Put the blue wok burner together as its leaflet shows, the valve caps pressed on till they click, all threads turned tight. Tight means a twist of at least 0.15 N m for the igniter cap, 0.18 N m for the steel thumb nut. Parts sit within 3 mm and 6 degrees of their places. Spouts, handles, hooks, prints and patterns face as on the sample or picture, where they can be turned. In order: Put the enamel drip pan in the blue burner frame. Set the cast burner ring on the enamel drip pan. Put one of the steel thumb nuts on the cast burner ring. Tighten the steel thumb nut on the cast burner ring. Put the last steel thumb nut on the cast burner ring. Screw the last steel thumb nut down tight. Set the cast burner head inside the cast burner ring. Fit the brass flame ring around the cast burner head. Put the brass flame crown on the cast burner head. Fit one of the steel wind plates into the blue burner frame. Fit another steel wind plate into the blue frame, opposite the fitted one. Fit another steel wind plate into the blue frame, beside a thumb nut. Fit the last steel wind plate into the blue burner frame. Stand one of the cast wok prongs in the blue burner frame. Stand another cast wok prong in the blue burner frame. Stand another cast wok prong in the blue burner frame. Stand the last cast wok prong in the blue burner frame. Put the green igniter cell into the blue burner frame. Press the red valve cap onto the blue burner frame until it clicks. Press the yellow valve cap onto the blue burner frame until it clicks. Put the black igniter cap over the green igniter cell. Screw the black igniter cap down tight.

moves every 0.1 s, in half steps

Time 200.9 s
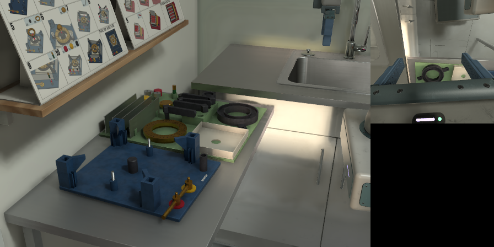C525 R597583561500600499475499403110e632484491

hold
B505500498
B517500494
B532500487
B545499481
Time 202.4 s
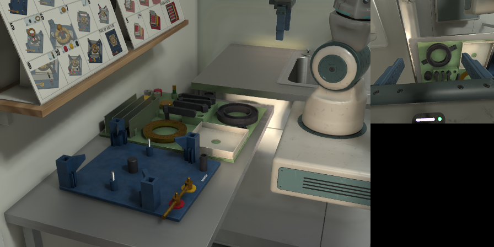C525 R570583576500600499466499406110e597484502

hold
hold
R500502500
R500510500e500510500
R500520500e500522500
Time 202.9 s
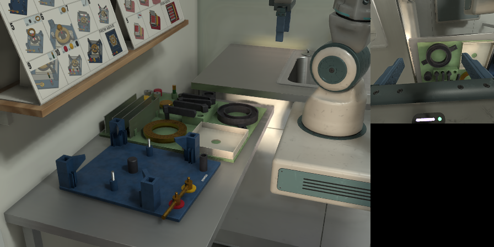C525 R570584576500600499466499406110e597485502

R500530500e501532498
R500538500e500538500
R500548500e497542503
R500554500e494542505
R500548500e497542503
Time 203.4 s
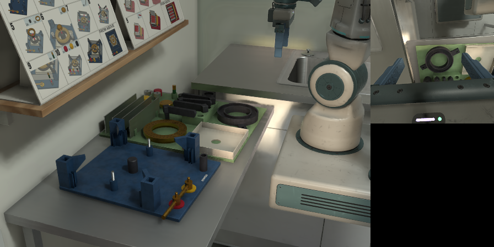C525 R570597576500600499466499406110e596495503

R500542500e500542500
R500540500e503542499
R500542500e500542500
R500540500e501542498
R500540500e501542498
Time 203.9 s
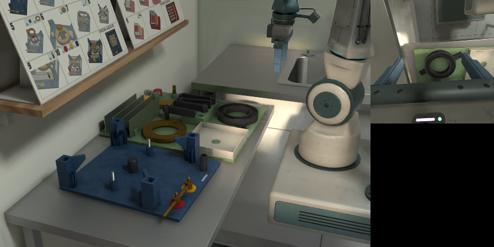C525 R570608576500600499466499406110e596506503

R500540500e500542500
R500538500e502542501
R500540500e502542501
R500544500e499542502
R500542500e500542500
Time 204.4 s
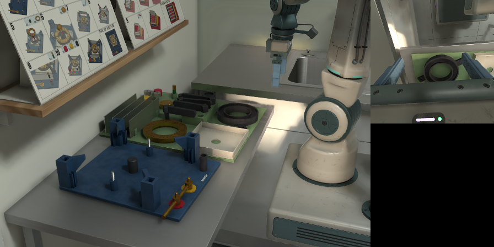C525 R570619576500600499466499406110e596518503

R500540500e500542500
R500538500e500542500
R500542500e500542500
R500542500e500542500
R500536500e503542499
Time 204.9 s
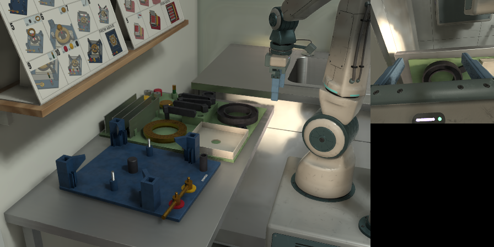C525 R570630576500600499466499406110e596529503

R500524500e508540496
R500514500e506524495
hold
hold
hold
hold
